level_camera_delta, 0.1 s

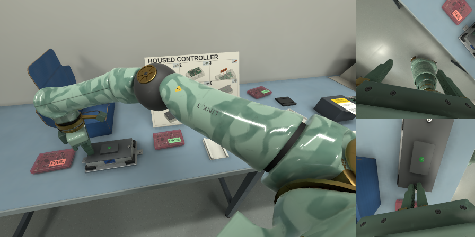R -312 441 329, 1 100 1, 55 0 -83, 8. L -416 252 46, 0 100 0, 78 0 63, 110. Base. Head -39 41. Camera 495, 0 66 75, 100 0 0

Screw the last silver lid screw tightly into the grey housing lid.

R499499500500496501515 L500500500 B500500500 E500500
